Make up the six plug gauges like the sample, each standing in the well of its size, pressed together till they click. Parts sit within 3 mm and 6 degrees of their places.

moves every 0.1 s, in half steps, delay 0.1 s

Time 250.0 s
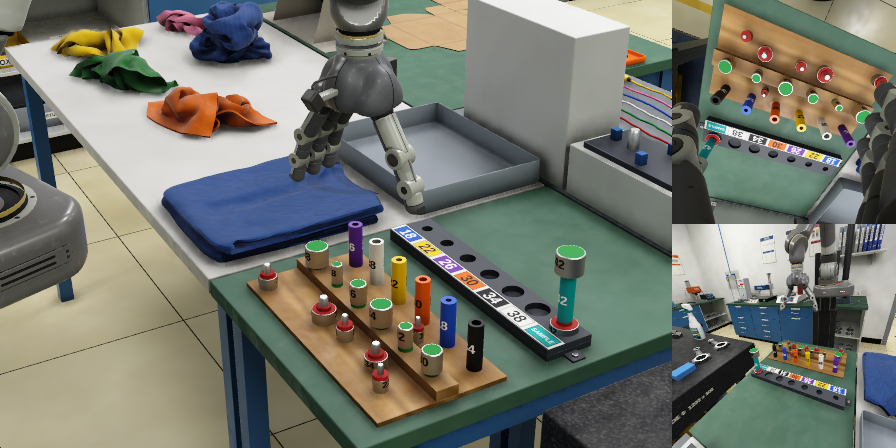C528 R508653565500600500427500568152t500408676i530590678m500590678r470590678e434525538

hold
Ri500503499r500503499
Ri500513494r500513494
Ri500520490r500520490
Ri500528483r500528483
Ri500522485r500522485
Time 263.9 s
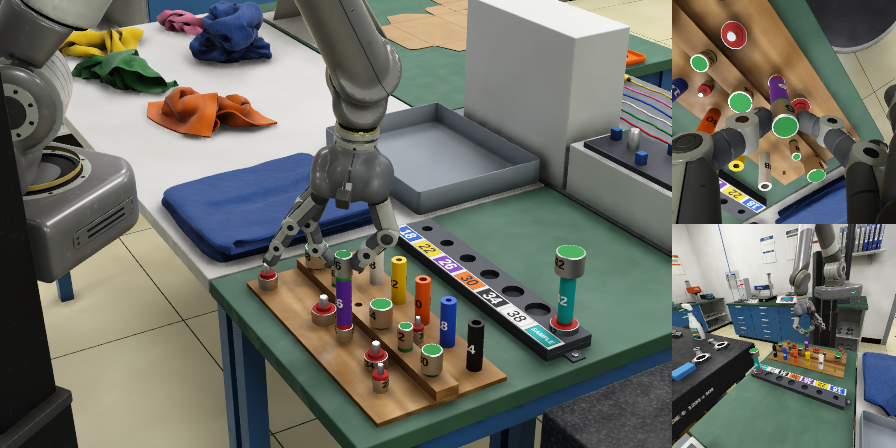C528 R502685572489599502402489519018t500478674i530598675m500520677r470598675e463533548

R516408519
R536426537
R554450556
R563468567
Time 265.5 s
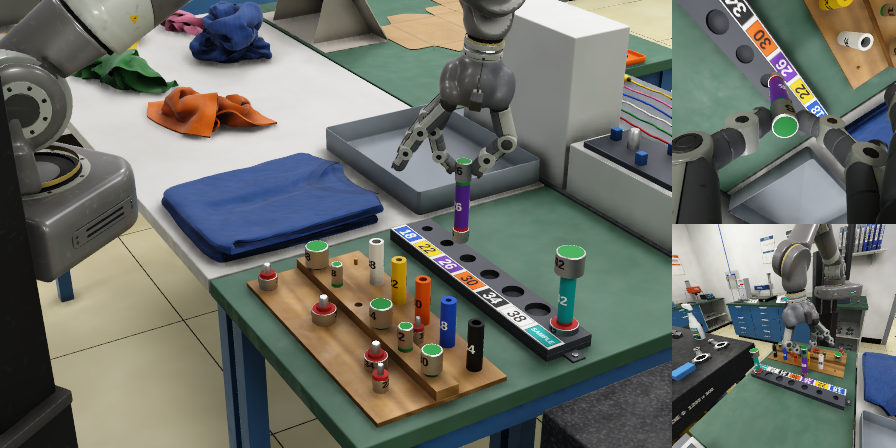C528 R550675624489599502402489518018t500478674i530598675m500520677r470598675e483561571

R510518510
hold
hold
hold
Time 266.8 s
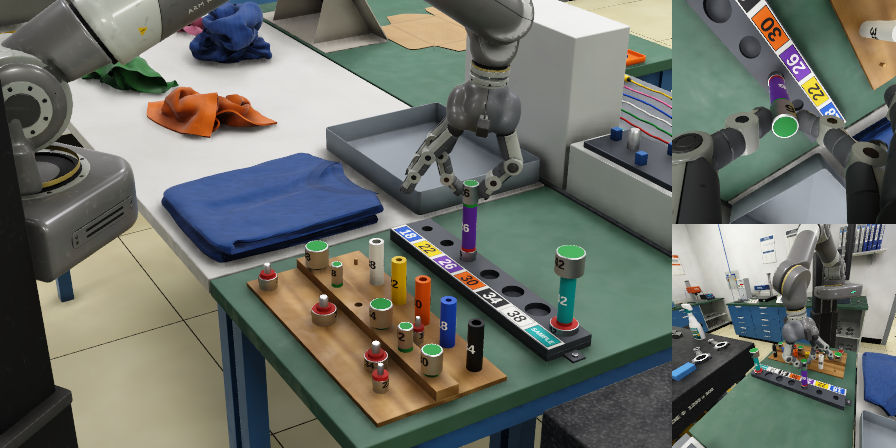C528 R552686626490599503402490518018t500478674i530598675m500520677r470598675e487571575

hold
hold
Rt500519492m500468485
R498498499t500499500m500499500
Rt500499500m500501500
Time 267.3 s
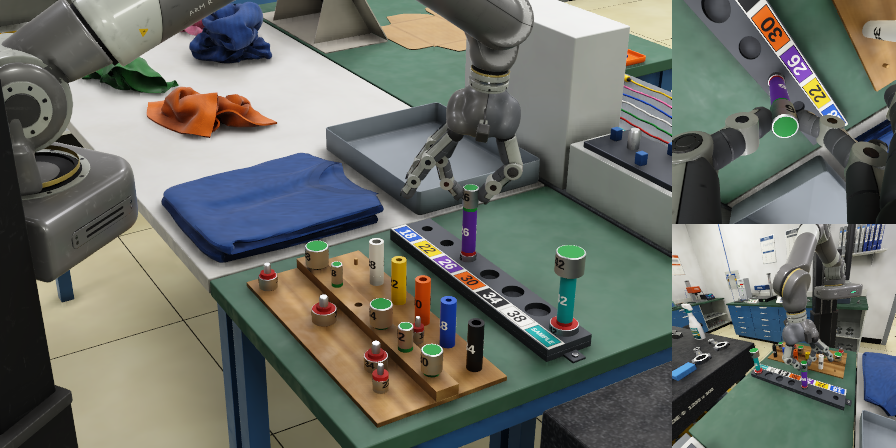C528 R552687626490599503402490518018t500478674i530598675m500520677r470598675e487572575

R500498500t500498500m500502500
Rt500497500m500503500
Rt500494501i500508496m500507500r500508496
Rt500491501i500515491m500507500r500515491
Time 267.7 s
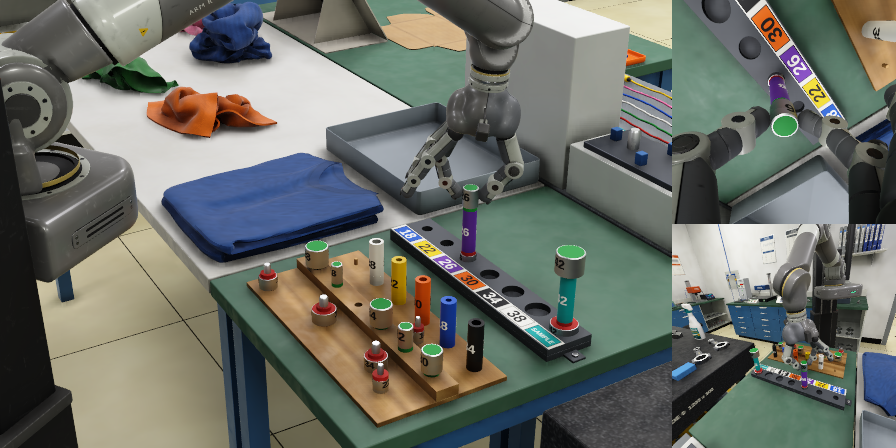C528 R552686626490599503402490518026t500474674i530598675m500523678r470598675e487571574

Rt500494501i500519487r500514491
R500496500t500497501i500520485m500501500r500520485
R500476500t500509498i500511491m500485496r500512491
R500454500t500502501i500508493m500498501r500510491
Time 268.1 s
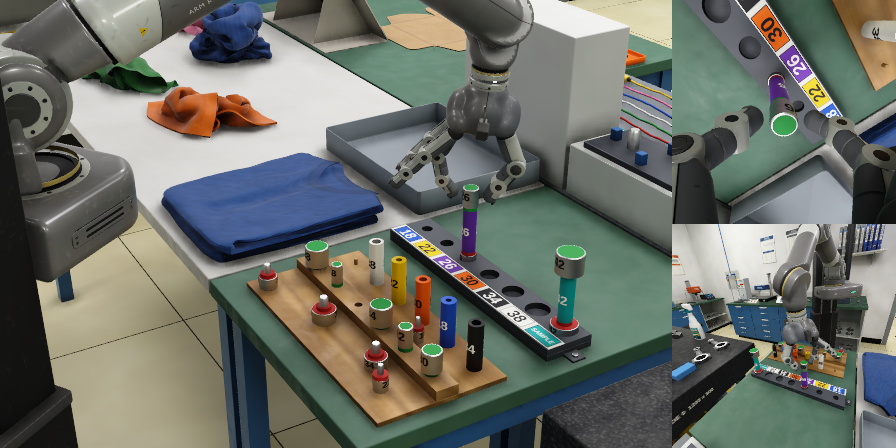C528 R552686626490599503402490518037t500468675i530620661m500529678r470618663e487571574

R498434499t500509498i500501499m500486496r500503497
R492430497499500502500t500522492i500499500m500469486r500498502
R475448490t500499501i500505496m500504501r500505496
R453480480499498502500r500505496
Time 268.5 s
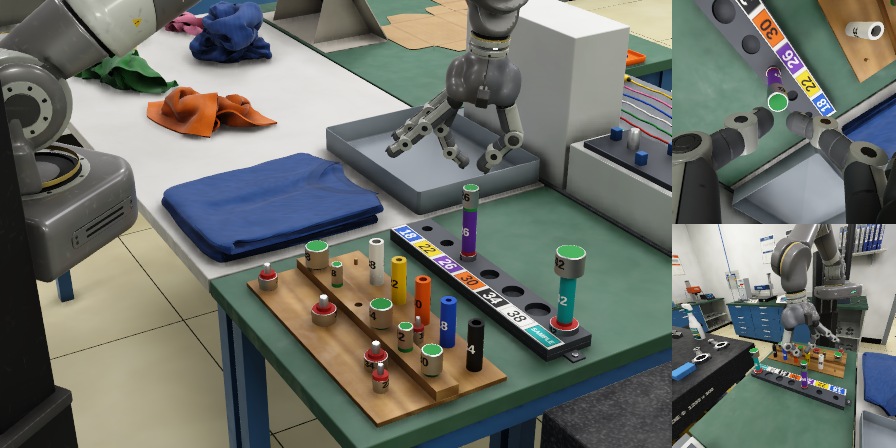C528 R551672626490599503402490518000t500483672i530619662m500505670r470620661e484564573

R432510472499496502500i500503497
R419530469i500505496
R416542467501496503500
R419546466i500505496e476468489
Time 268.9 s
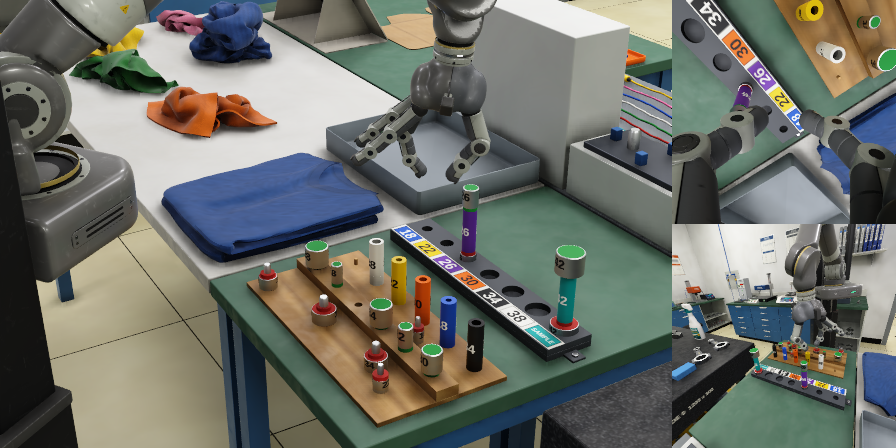C528 R536675619490599502402489516029t500473676i530620661m500525678r470624657e478553569

R422550466499496502500i500504496
R422552468i500502498
R424552470499496502500
R425552468
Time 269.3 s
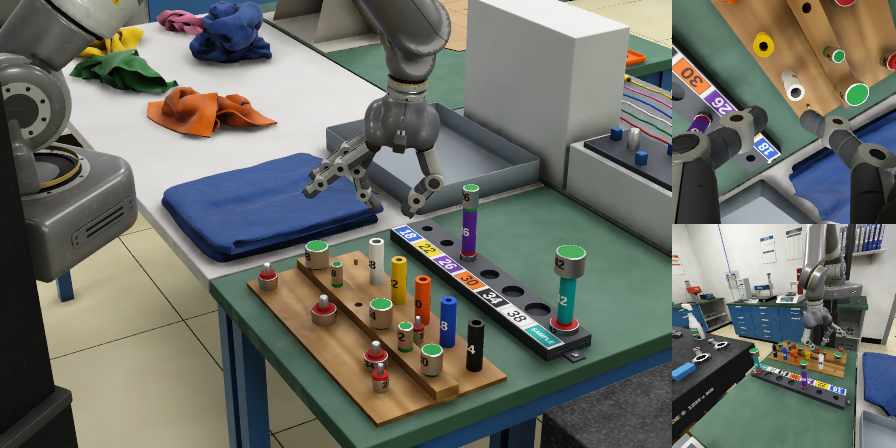C528 R518687612489599502402489513030t500472676i530624657m500526678r470625657e474547567

R425554468499496502500
R430552471
R444542479502498501500
R460530485502498501500
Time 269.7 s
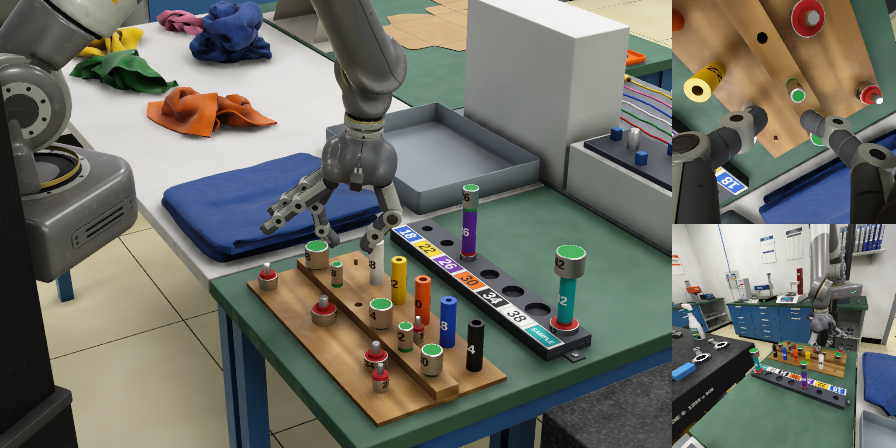C528 R502698606488599501401488511030t500472676i530625657m500526678r470625657e473547567

R480516491
hold
hold
hold
R500516500t500505500m500496500
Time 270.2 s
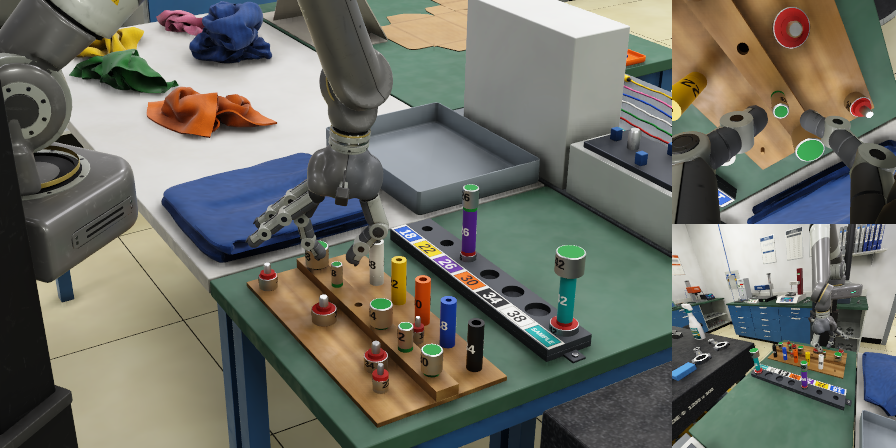C528 R499701604488599501401488510030t500472676i530625657m500526678r470625657e473547567

R502530501
R502532501m500496500
R500524500t500505500m500496500
R500512500t500505500m500496500
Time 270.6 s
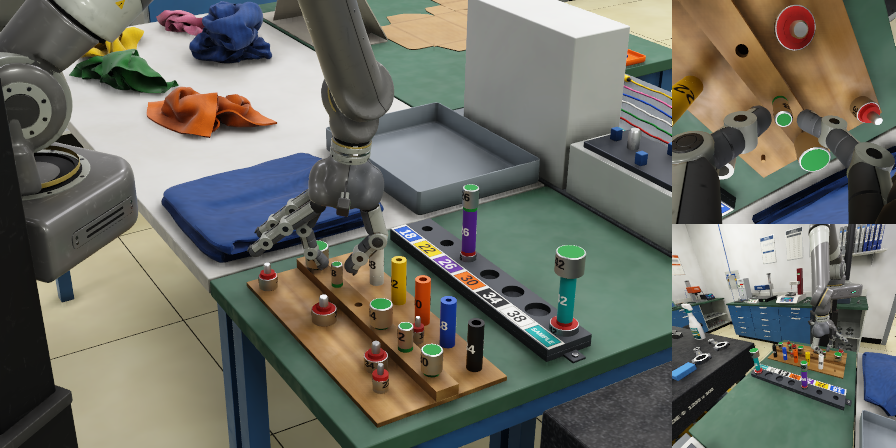C528 R499706604488599501401487510023t500476676i530625657m500522678r470625657e476551568

R500504500t500505500m500496500
Rt500505500m500496500
Rt500501500m500499500
Rt500514494i500496503m500477490r500497502
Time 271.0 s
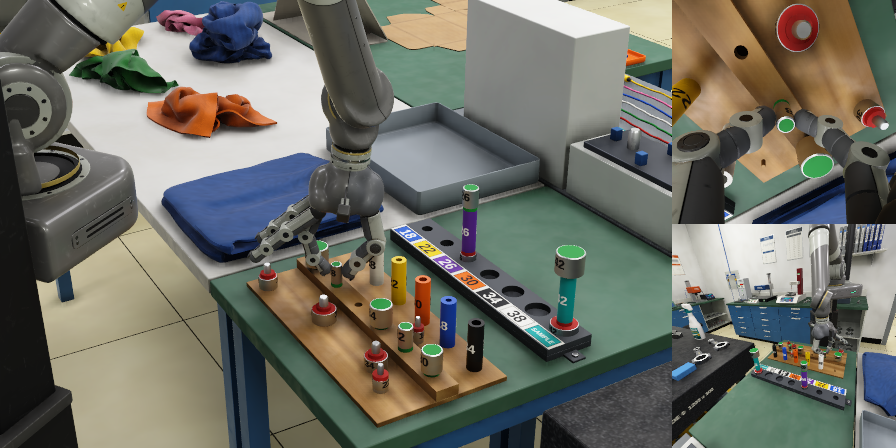C528 R499708604488599501401488510015t500481676i530625657m500519678r470625657e477552569

Rt500528485i500493506m500457474r500494505
R500496500t500538476i500493506m500446460r500493506
R500472500t500537477i500492506m500447462r500492506
R500446500t500537478i500492506r500492506
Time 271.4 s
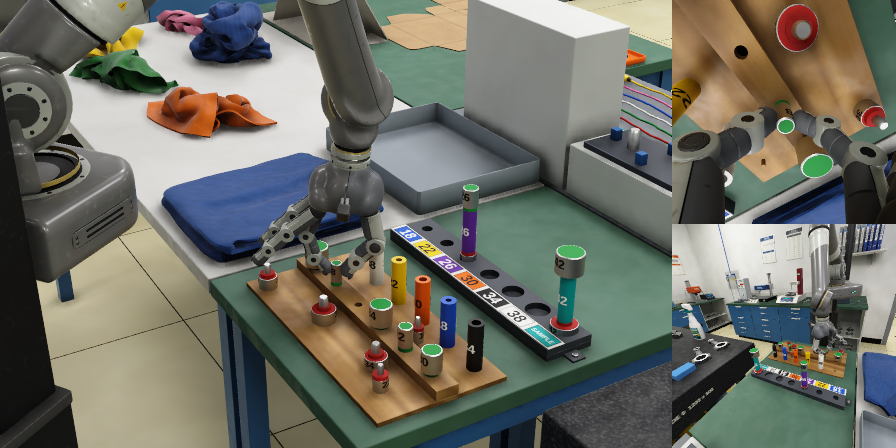C528 R499707604488599501401488510010t500483675i530618662m500517677r470619662e477552569

R505432496i500492506r500492506
R515432486498502499500i500492505m500446462r500492505
R539444464497504501500i500492505r500492505
R562458445499506502500i500492505r500492505
